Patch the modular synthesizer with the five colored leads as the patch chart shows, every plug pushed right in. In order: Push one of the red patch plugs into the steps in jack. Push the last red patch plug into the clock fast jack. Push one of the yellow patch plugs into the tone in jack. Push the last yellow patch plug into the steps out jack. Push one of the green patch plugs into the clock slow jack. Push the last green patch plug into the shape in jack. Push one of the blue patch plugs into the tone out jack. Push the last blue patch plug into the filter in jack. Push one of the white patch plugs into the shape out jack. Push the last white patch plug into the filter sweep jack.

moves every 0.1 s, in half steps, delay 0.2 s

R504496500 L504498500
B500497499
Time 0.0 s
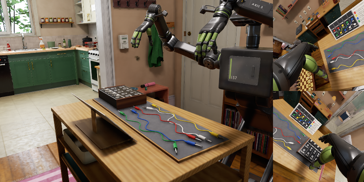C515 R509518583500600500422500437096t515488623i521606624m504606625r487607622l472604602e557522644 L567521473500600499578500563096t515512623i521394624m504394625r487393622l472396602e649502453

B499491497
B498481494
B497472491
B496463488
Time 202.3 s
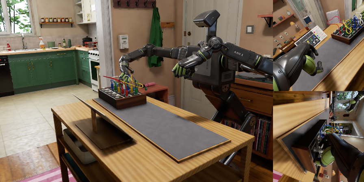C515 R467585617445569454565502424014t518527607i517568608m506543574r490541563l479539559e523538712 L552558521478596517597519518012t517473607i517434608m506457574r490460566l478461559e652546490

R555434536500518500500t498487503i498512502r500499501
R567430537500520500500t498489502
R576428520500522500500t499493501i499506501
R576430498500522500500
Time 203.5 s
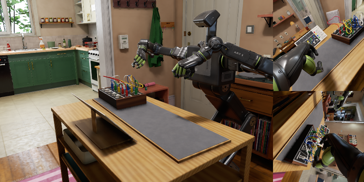C515 R492558623433569472540502408032t516514608i516579609m506543575r490540566l479539559e537539726 L552558521478596517597519518012t517473607i517434608m506457574r490460566l478461559e652546490

hold
R500500498
hold
hold
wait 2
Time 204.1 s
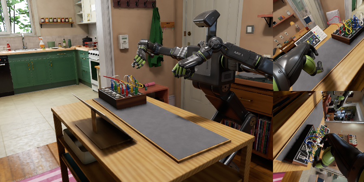C515 R492558623433569472540502408032t516514608i516579609m506543575r490540566l479539559e537539726 L552558521478596517597519518012t517473607i517434608m506457574r490460566l478461559e652546490

hold
hold
hold
hold
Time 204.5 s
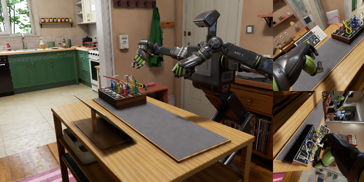C515 R492558623433569472540502408032t516514608i516579609m506543575r490540566l479539559e537539726 L552558521478596517597519518012t517473607i517434608m506457574r490460566l478461559e652546490

hold
hold
hold
hold
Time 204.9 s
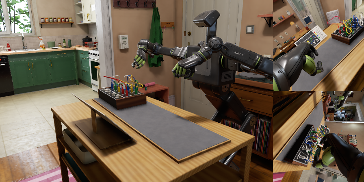C515 R492558623433569472540502408032t516514608i516579609m506543575r490540566l479539559e537539726 L552558521478596517597519518012t517473607i517434608m506457574r490460566l478461559e652546490

done
